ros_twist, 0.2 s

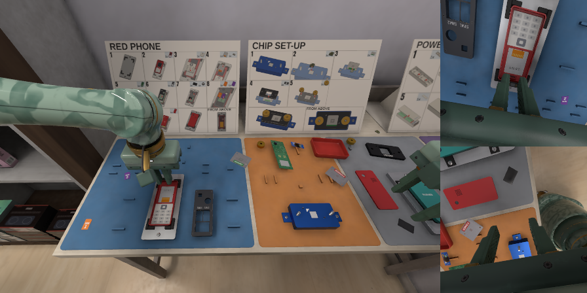R 331 -378 114, 1 0 -100, -100 0 -1, 48. L 418 144 56, 0 -1 -100, -1 100 -1, 15. Base. Head 0 48. Camera 175 0 447, 67 0 -74, 0 -100 0

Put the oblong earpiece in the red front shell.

right_twist: {linear: {x: 0.000, y: 0.000, z: 0.000}, angular: {x: 0.00, y: 0.00, z: 0.00}}
right_gripper: {position: 0.048}
left_twist: {linear: {x: 0.009, y: 0.000, z: -0.051}, angular: {x: 0.00, y: -0.02, z: 0.00}}
left_gripper: {position: 0.012}
cmd_vel: {linear: {x: 0.000, y: 0.000}, angular: {z: 0.00}}
head: {pan: 0.00, tilt: 0.00}
